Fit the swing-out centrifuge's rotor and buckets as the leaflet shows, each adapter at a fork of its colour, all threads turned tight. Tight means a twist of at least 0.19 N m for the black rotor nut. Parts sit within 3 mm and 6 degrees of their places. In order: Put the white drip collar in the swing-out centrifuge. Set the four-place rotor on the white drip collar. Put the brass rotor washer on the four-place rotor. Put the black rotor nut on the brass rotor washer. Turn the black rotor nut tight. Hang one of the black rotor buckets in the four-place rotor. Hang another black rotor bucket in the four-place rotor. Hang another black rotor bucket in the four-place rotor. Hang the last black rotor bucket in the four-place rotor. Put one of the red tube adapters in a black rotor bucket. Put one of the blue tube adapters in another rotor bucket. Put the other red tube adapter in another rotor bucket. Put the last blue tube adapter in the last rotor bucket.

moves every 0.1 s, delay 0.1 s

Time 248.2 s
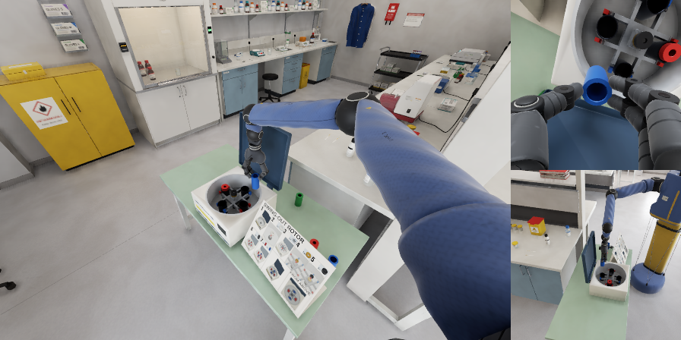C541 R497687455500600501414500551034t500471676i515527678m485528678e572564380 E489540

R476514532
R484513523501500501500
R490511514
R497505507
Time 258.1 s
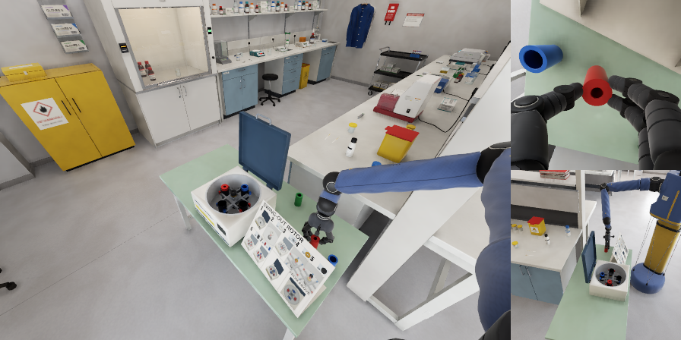C541 R573726383500600500415500553033t500471676i515526678m485528678e652579341 E489540

R497484501500498500500
R490480508500495500500
R482479515500493499500
R473477522499491499500e478490522
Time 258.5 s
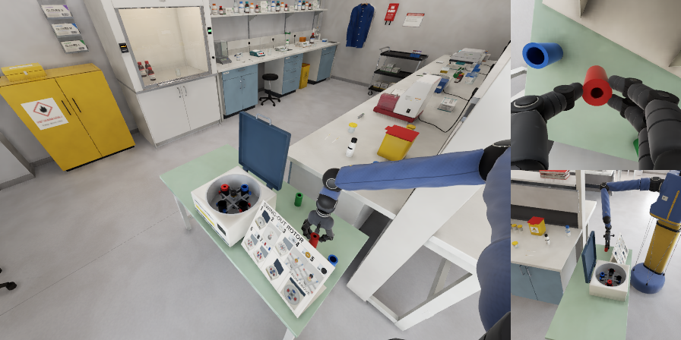C541 R571721385500600500413500549033t500471676i515526678m485528678e652577342 E489540

R468475527499490499500e472489526
R465473530500490499500e470489526
R465474530500490499500e469490525
R465473529500490499500e467488525
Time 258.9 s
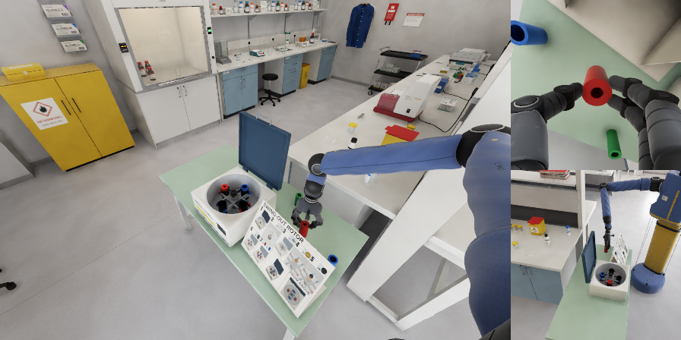C541 R558711396501600500407501537033t500471676i515526678m485528678e641572352 E489540

R465472530500489499500
R464472530500489499500
R464472529501489500500
R465472528501487500500
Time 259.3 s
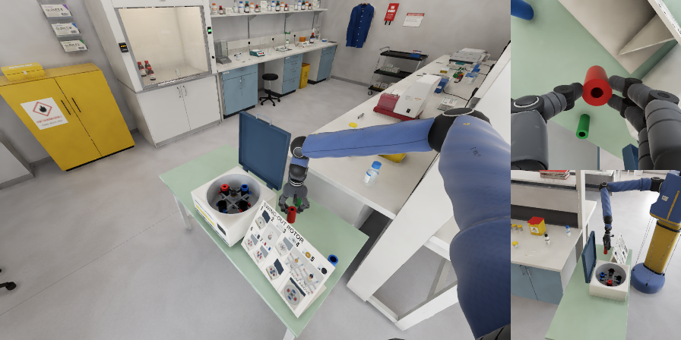C541 R543700410502600500402502521033t500471676i515526678m485528678e626566362 E489540

R464472528501486500500e464484519
R462474527501486499500
R459476526502485499500
R456484523501485500500
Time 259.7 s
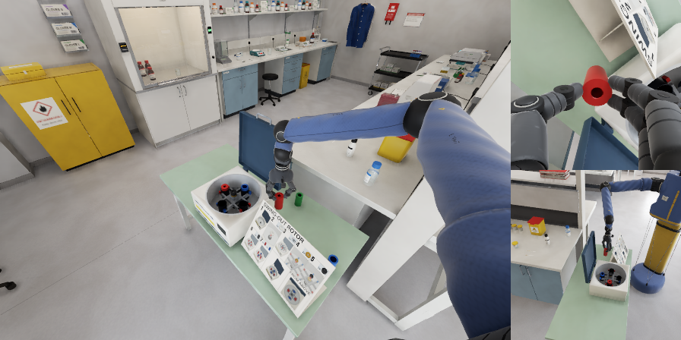C541 R527688422502600501400502500033t500471676i515526678m485528678e611559370 E489540

R454490522501485501500
R452498520501485501500e452500515
R451504518500486500500e448503513
R450509515500488500500e445509512
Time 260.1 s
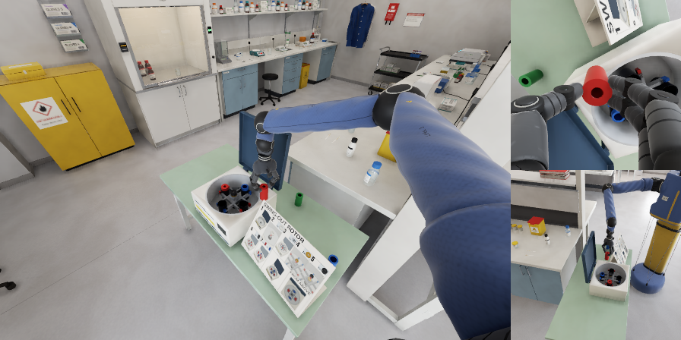C541 R508685432501600502403501477033t500471676i515526678m485528678e592558376 E489540

R452512513500488501500e449513509
R456511513500489501500e450511506
R463515509500490501500
R473512506501491500500
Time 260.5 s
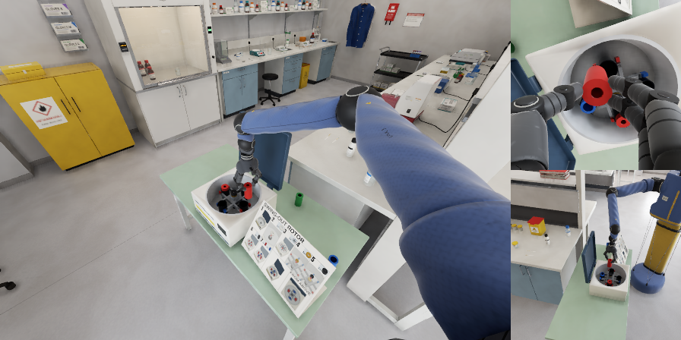C541 R487690438500600500408500460033t500471676i515526678m485528678e569561380 E489540

R484509502501493500500
R493504500
hold
hold
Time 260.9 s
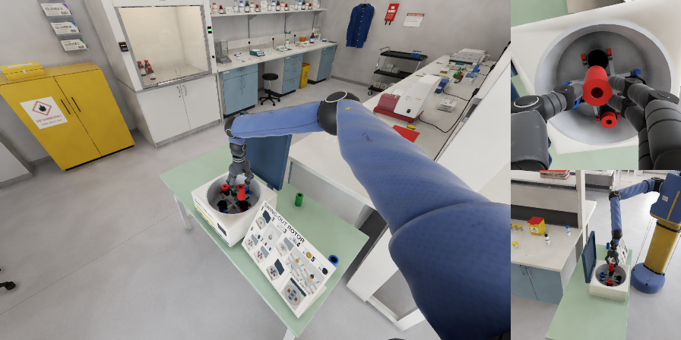C541 R479695440500600500413500451033t500471676i515526678m485528678e560564380 E489540

hold
R502500491
R506502485
R508506484
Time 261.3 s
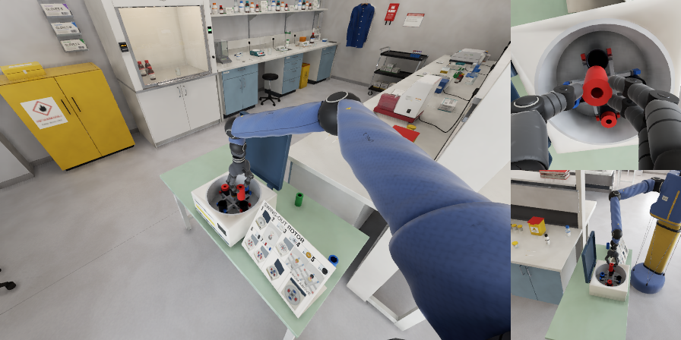C541 R480695439499600501413500451033t500471676i515526678m485528678e561564380 E489540

R507509487
R503511491
R500511496
R499510498
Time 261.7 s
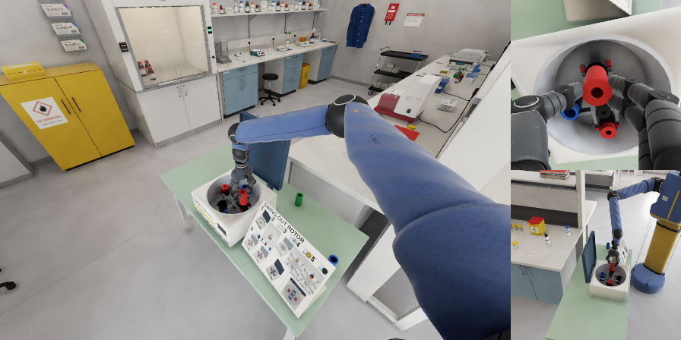C541 R482699435499600501413500451033t500471676i515526678m485528678e566566380 E489540

R499511499
R499518499
R499524498e489517499
R499525498e488516499
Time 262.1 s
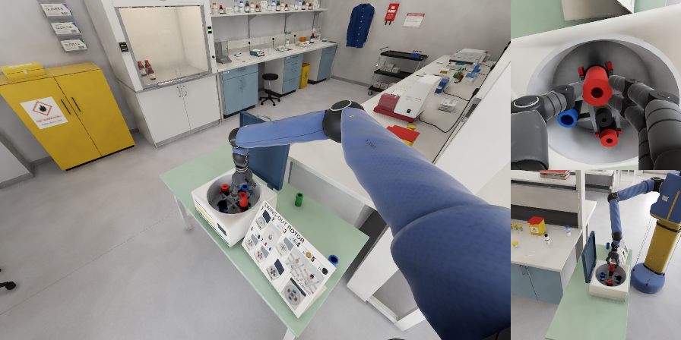C541 R483706435499600500413500451033t500471676i515526678m485528678e564571380 E489540

R499522499
R500518498
R500512498
R499504499
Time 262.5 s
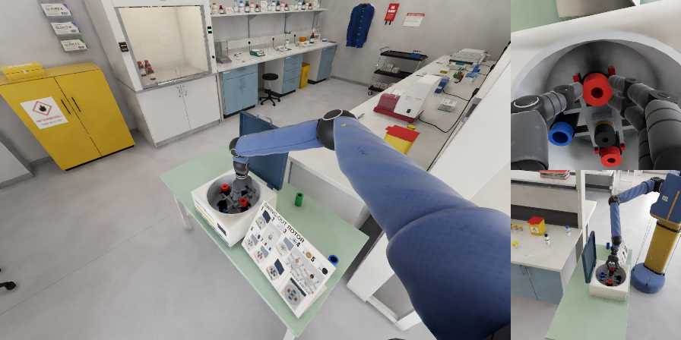C541 R483717434500600500413500451033t500471676i515526678m485528678e561577379 E489540

R499500498
hold
hold
hold
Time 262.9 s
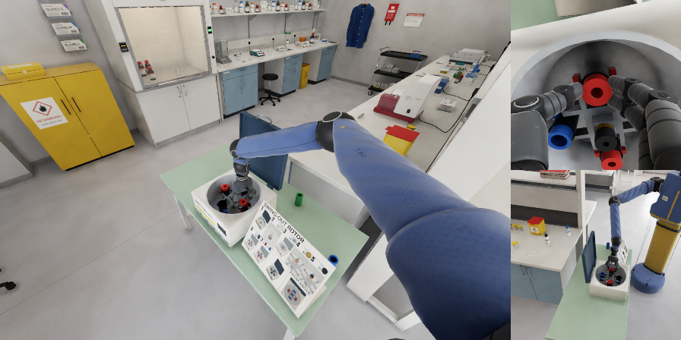C541 R482718434499600500413500451033t500471676i515526678m485528678e561578379 E489540

R499500499t500511497i500491498m500492498
Rt500504499i500497499m500497499
Rt500499500i500501500m500501500
Rt500498500i500502500m500502500
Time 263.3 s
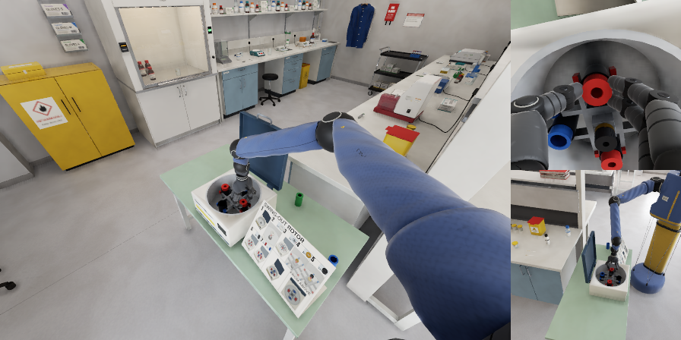C541 R482718434499600500413499451034t500470676i515526678m485528678e561578379 E489540

Rt500497500i500504500m500504500
Rt500496500i500505501m500505500
Rt500495500i500510501m500505500
Rt500497500i500507500
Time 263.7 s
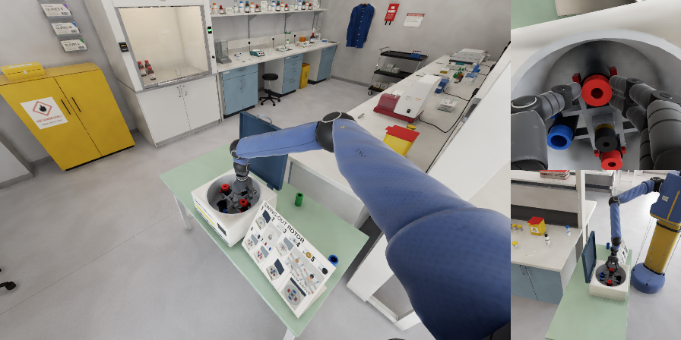C541 R482718434499600500413500451041t500467677i515529678m485531678e561578379 E489540

Ri500504500
hold
hold
Ri500499500
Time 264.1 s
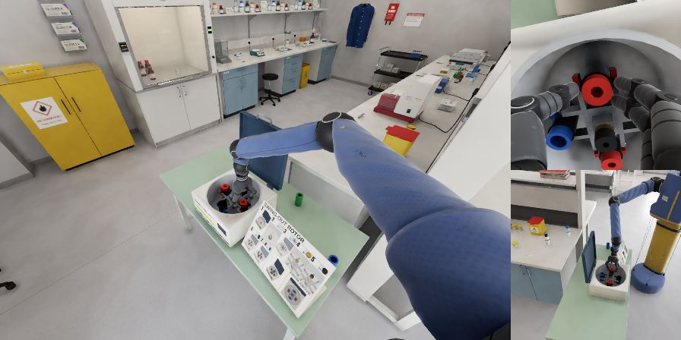C541 R482718434499600501413500451049t500464677i515536678m485535678e561578379 E489540

hold
hold
hold
R499488498
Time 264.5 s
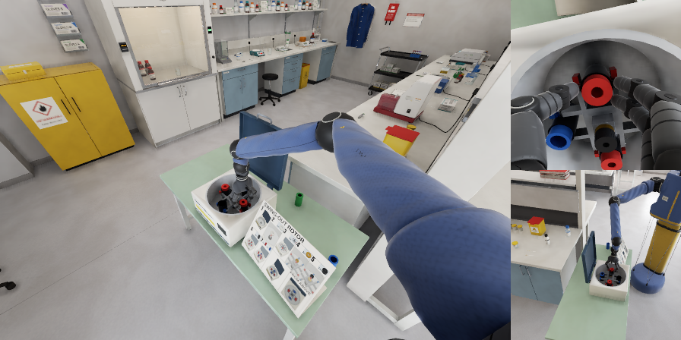C541 R482718434499600501413500451049t500464677i515535678m485535678e561578379 E489540

R500478498t500498500i500502500m500502500
R507471499
R516468499499500501500m500502500
R528465499499501501500
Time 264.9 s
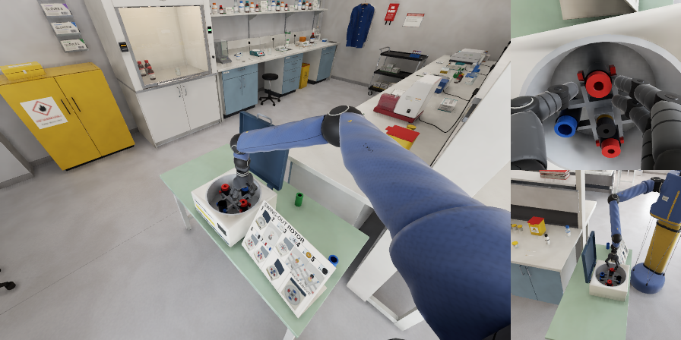C541 R485709434499600501413500451051t500462677i515536678m485536678e565573380 E489540

R537465499499502501500e538479497
R542467497499502502500e542478496
R545469495498502502500
R548474492
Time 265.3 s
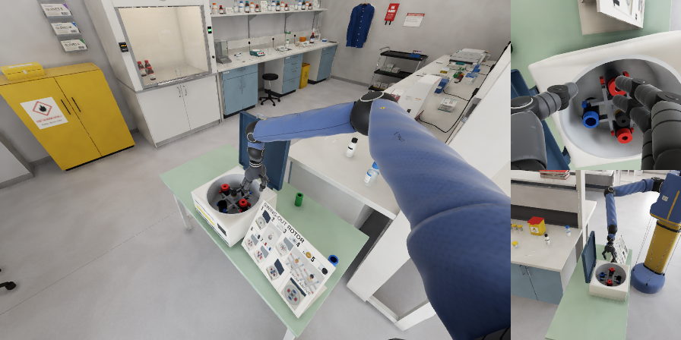C541 R501695434496600500412497453052t500462677i515537678m485537678e582563378 E489540

R549478489499502501500
R550486485499502501500
R551492482498502501500e546494483
R549500477
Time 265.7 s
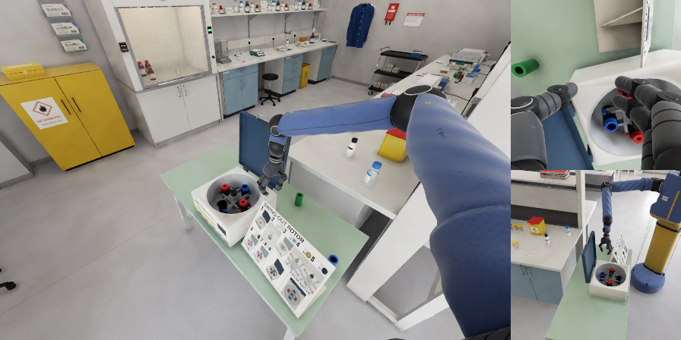C541 R523687429494600499410495456052t500462677i515537678m485537678e605557372 E489540

R546506474499501501500
R543512470
R542515468
R539518466e535508479
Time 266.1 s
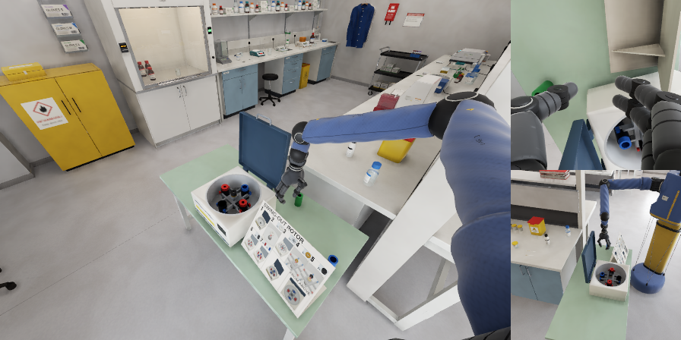C541 R543692418493600499410493457052t500462677i515537678m485537678e625558363 E489540

R536519464e533508478
R534519463500500499500e532510477
R534520462e530509476
R532520460500499499500
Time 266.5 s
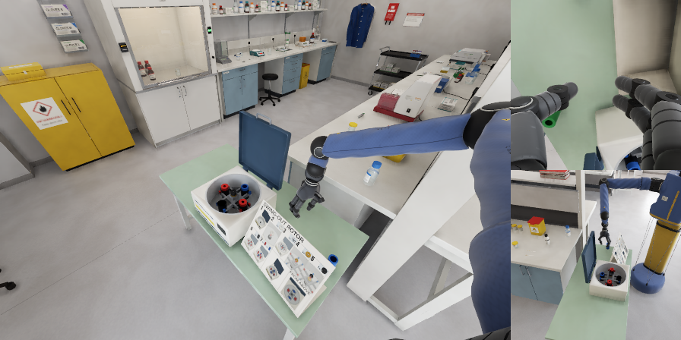C541 R559699403494600499410494457052t500462677i515537678m485537678e641559353 E489540

R531519460500499499500
R531521458500499498500
R530519459500499498500e527508474
R529519458501498498500e524506475
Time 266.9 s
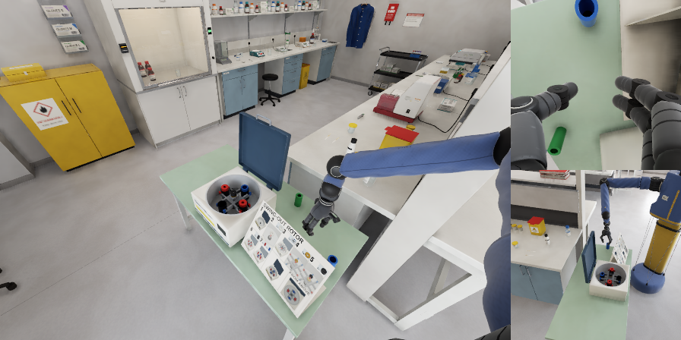C541 R573711386496600499410496456052t500462677i515537678m485537678e653565342 E489540

R528518458
R525517460500499499500
R522517464500498498500
R517512472
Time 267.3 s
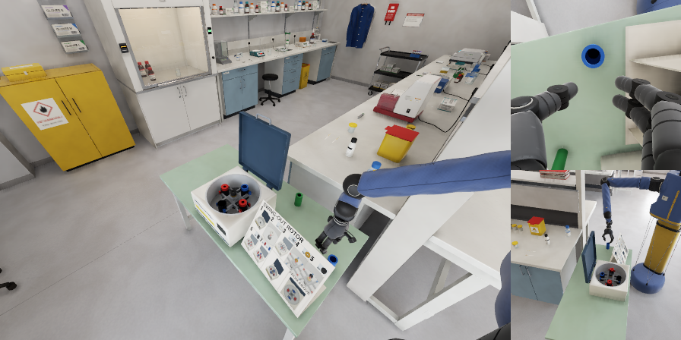C540 R585719369498600500411498454052t500462677i515537678m485537678e664567331 E489540

R511508481e511511483
R505504490e508511487
hold
hold
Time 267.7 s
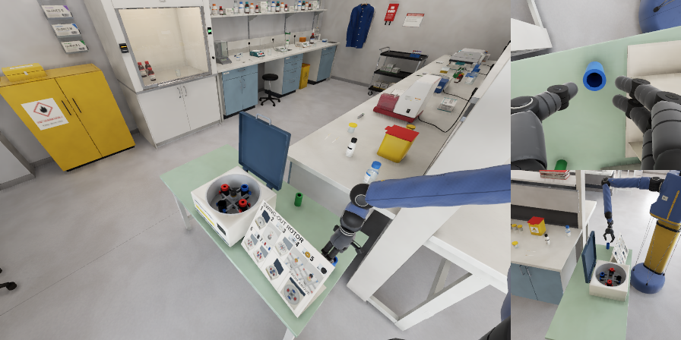C540 R590722363499600500412499453052t500462677i515537678m485537678e668571324 E489540

hold
R500507499
R501515499500500499500
R501519499
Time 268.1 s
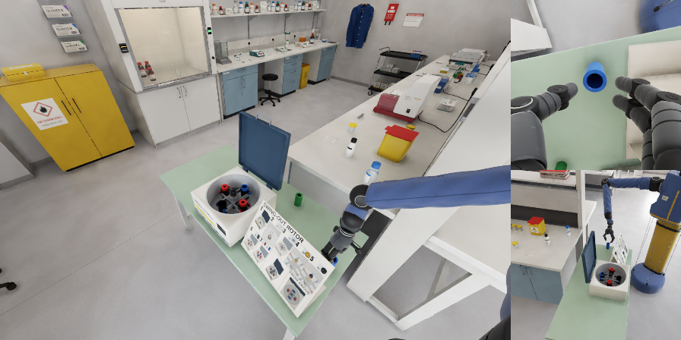C540 R590725363500600500412499453052t500462677i515537678m485537678e668572324 E489540

R500518499
R500516499
R499513499
R499507499
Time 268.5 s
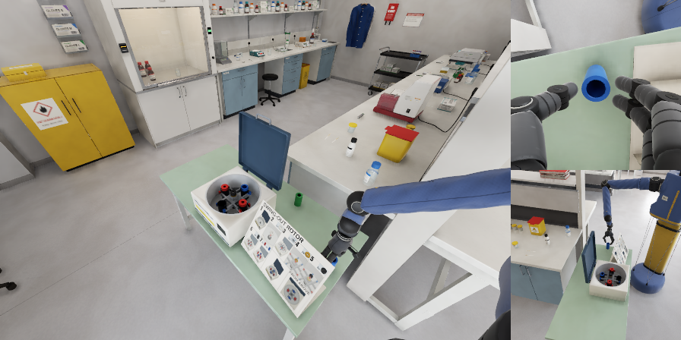C541 R590733363500600499412500453052t500462677i515537678m485537678e666576327 E489540

R499501499
hold
hold
Rt500504500i500495500m500496500
Rt500505500m500495500
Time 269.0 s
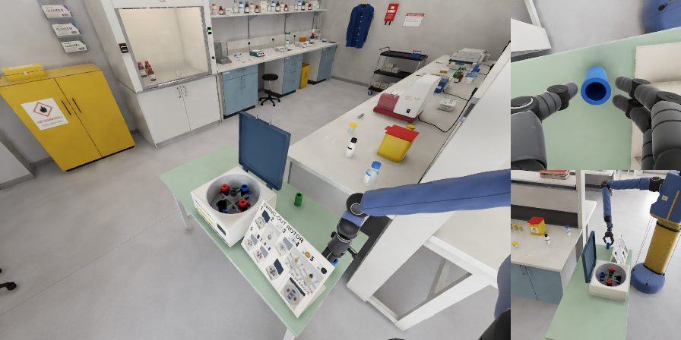C540 R590734363500600500412500453052t500462677i515537678m485537678e665578327 E489540

Rt500505500i500495500
Rt500505500i500495500m500495500
Rt500505500i500495500m500495500
Rt500505500i500495500m500495500
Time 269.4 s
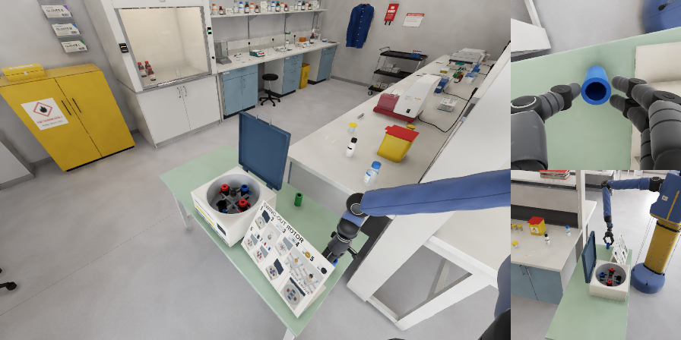C541 R590734363500600500412500453042t500467677i515531678m485532678e665577327 E489540

Rt500500499i500495500m500495500
Rt500504499i500497499m500498499
Rt500510497i500494498m500495498
Rt500516495i500491497m500492497
R499498499t500516495i500490497m500490497
